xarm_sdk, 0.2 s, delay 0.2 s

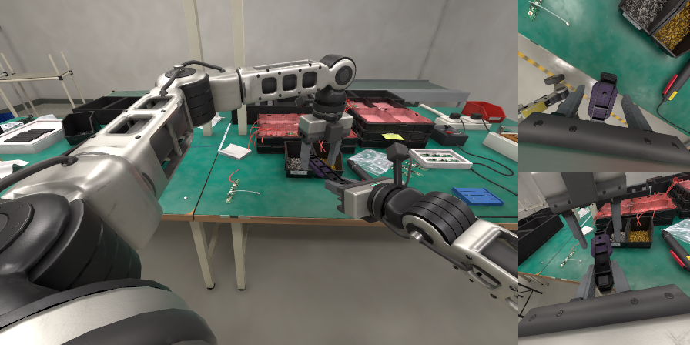R 493 229 900, 38 85 -36, 91 -41 0, 27. L 528 304 910, 0 1 -100, 91 -42 0, 67. Camera 100 65 1190, 57 61 -56, 73 -68 0
right.set_servo_cartesian([493.4, 229.0, 900.5, -179.2, -68.6, 65.1])
right.set_gripper_position(208)
left.set_servo_cartesian([527.8, 303.6, 910.2, -179.9, -0.3, 65.4])
left.set_gripper_position(517)

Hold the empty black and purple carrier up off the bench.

right.set_servo_cartesian([493.4, 228.8, 900.7, -179.4, -68.7, 65.1])
right.set_gripper_position(0)
left.set_servo_cartesian([535.1, 318.7, 925.2, -179.9, -0.3, 65.4])
